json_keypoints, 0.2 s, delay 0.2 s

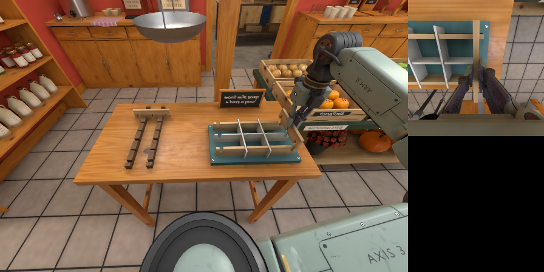R 641 -321 118, 1 0 -100, 3 -100 0, 9. Base. Head 0 48. Camera 235 0 496, 67 0 -74, 0 -100 0
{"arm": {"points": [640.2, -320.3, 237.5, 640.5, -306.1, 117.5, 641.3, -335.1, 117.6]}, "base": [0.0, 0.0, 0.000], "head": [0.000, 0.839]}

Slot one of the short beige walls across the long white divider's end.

{"arm": {"points": [640.5, -319.0, 234.0, 641.0, -309.3, 114.0, 641.6, -329.3, 114.0]}}
